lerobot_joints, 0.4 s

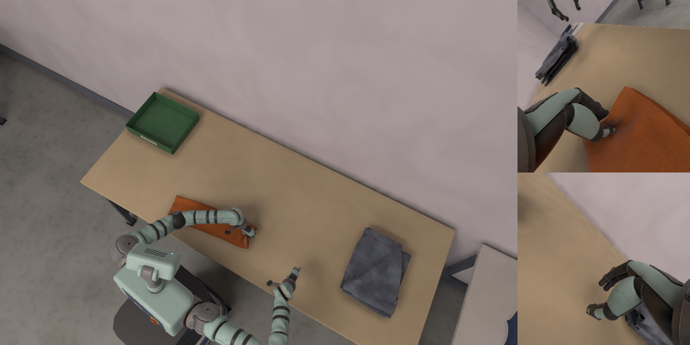R joints 65 109 -76 122 62 -34 68, 475 -415 938, 14 1 -99, 99 1 14, 36, tips 13 15 105, 17 63 105, 4 63 105. L joints 67 9 -46 63 84 -78 -3, 529 -102 815, -2 6 -100, -22 97 7, 2, tips 12 -28 104, 18 -42 105, 6 -42 106. Torso joints 218. Base. Camera 94 -457 2741, 36 25 -90, 60 -80 2
{"right_j1.pos": 65.2, "right_j2.pos": 108.8, "right_j3.pos": -75.8, "right_j4.pos": 121.6, "right_j5.pos": 62.0, "right_j6.pos": -34.1, "right_j7.pos": 68.1, "right_grip.pos": 45, "right_thumb_x.pos": 12.7, "right_thumb_y.pos": 14.6, "right_thumb_z.pos": 104.7, "right_index_x.pos": 17.3, "right_index_y.pos": 63.4, "right_index_z.pos": 105.4, "right_middle_x.pos": 3.7, "right_middle_y.pos": 63.4, "right_middle_z.pos": 105.1, "left_j1.pos": 67.1, "left_j2.pos": 8.9, "left_j3.pos": -46.5, "left_j4.pos": 63.5, "left_j5.pos": 83.5, "left_j6.pos": -78.1, "left_j7.pos": -3.2, "left_grip.pos": 2, "left_thumb_x.pos": 12.4, "left_thumb_y.pos": -27.7, "left_thumb_z.pos": 104.4, "left_index_x.pos": 18.1, "left_index_y.pos": -41.6, "left_index_z.pos": 105.3, "left_middle_x.pos": 5.7, "left_middle_y.pos": -42.1, "left_middle_z.pos": 105.6, "t1.pos": 217.5, "forward.pos": 0.0, "left.pos": 0.0, "turn_left.pos": 0.0}

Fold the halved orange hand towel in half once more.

{"right_j1.pos": 65.2, "right_j2.pos": 108.9, "right_j3.pos": -75.8, "right_j4.pos": 121.8, "right_j5.pos": 62.0, "right_j6.pos": -34.2, "right_j7.pos": 68.2, "right_grip.pos": 46, "right_thumb_x.pos": 12.8, "right_thumb_y.pos": 14.7, "right_thumb_z.pos": 104.7, "right_index_x.pos": 17.6, "right_index_y.pos": 63.9, "right_index_z.pos": 105.3, "right_middle_x.pos": 3.7, "right_middle_y.pos": 63.4, "right_middle_z.pos": 105.0, "left_j1.pos": 66.4, "left_j2.pos": 10.7, "left_j3.pos": -46.0, "left_j4.pos": 67.2, "left_j5.pos": 84.0, "left_j6.pos": -78.7, "left_j7.pos": -1.9, "left_grip.pos": 0, "left_thumb_x.pos": 16.1, "left_thumb_y.pos": -58.7, "left_thumb_z.pos": 88.7, "left_index_x.pos": 14.9, "left_index_y.pos": -20.1, "left_index_z.pos": 93.5, "left_middle_x.pos": 3.9, "left_middle_y.pos": -31.6, "left_middle_z.pos": 99.6, "t1.pos": 217.4, "forward.pos": 0.0, "left.pos": 0.0, "turn_left.pos": 0.0}
